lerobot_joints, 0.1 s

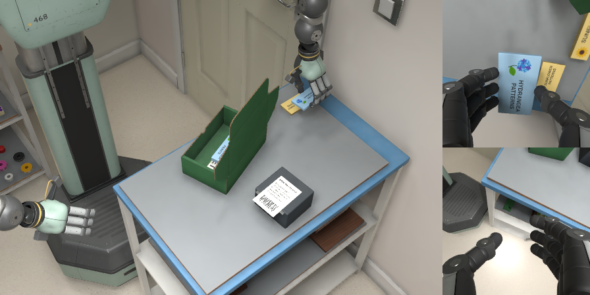R joints 50 52 -60 93 -71 13 87, 489 -174 929, -10 63 -77, 83 48 29, 38, tips 0 -29 145, 23 27 146, 0 27 147, -23 27 147. L joints 41 81 -53 90 -71 -11 104, 452 575 923, 12 6 -99, -98 -15 -13, 48, tips 0 34 145, 23 -32 146, 0 -32 147, -23 -32 147. Torso joints 826. Base. Camera 1308 -273 2137, -53 33 -78, 54 84 0
{"right_j1.pos": 50.3, "right_j2.pos": 52.2, "right_j3.pos": -60.3, "right_j4.pos": 92.7, "right_j5.pos": -71.5, "right_j6.pos": 13.0, "right_j7.pos": 86.5, "right_grip.pos": 30, "right_thumb_x.pos": 0.0, "right_thumb_y.pos": -28.6, "right_thumb_z.pos": 144.8, "right_index_x.pos": 23.0, "right_index_y.pos": 26.8, "right_index_z.pos": 146.4, "right_middle_x.pos": 0.0, "right_middle_y.pos": 27.2, "right_middle_z.pos": 146.8, "right_ring_x.pos": -23.0, "right_ring_y.pos": 27.1, "right_ring_z.pos": 146.7, "left_j1.pos": 40.7, "left_j2.pos": 80.9, "left_j3.pos": -52.7, "left_j4.pos": 89.9, "left_j5.pos": -71.5, "left_j6.pos": -10.9, "left_j7.pos": 103.6, "left_grip.pos": 38, "left_thumb_x.pos": 0.0, "left_thumb_y.pos": 34.1, "left_thumb_z.pos": 144.6, "left_index_x.pos": 23.0, "left_index_y.pos": -31.6, "left_index_z.pos": 146.5, "left_middle_x.pos": 0.0, "left_middle_y.pos": -31.6, "left_middle_z.pos": 146.5, "left_ring_x.pos": -23.0, "left_ring_y.pos": -31.7, "left_ring_z.pos": 146.5, "t1.pos": 825.6, "forward.pos": 0.0, "left.pos": 0.0, "turn_left.pos": 0.0}

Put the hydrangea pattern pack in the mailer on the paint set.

{"right_j1.pos": 50.3, "right_j2.pos": 52.1, "right_j3.pos": -60.4, "right_j4.pos": 92.5, "right_j5.pos": -71.5, "right_j6.pos": 13.0, "right_j7.pos": 86.4, "right_grip.pos": 30, "right_thumb_x.pos": 0.0, "right_thumb_y.pos": -28.7, "right_thumb_z.pos": 144.8, "right_index_x.pos": 23.0, "right_index_y.pos": 26.4, "right_index_z.pos": 146.1, "right_middle_x.pos": 0.0, "right_middle_y.pos": 27.0, "right_middle_z.pos": 146.8, "right_ring_x.pos": -23.0, "right_ring_y.pos": 26.9, "right_ring_z.pos": 146.7, "left_j1.pos": 35.4, "left_j2.pos": 91.0, "left_j3.pos": -54.1, "left_j4.pos": 101.2, "left_j5.pos": -65.1, "left_j6.pos": -7.1, "left_j7.pos": 107.3, "left_grip.pos": 26, "left_thumb_x.pos": 0.0, "left_thumb_y.pos": 20.7, "left_thumb_z.pos": 141.7, "left_index_x.pos": 23.0, "left_index_y.pos": -24.4, "left_index_z.pos": 145.4, "left_middle_x.pos": 0.0, "left_middle_y.pos": -24.4, "left_middle_z.pos": 145.4, "left_ring_x.pos": -23.0, "left_ring_y.pos": -24.6, "left_ring_z.pos": 145.4, "t1.pos": 825.6, "forward.pos": 0.0, "left.pos": 0.1, "turn_left.pos": 0.0}
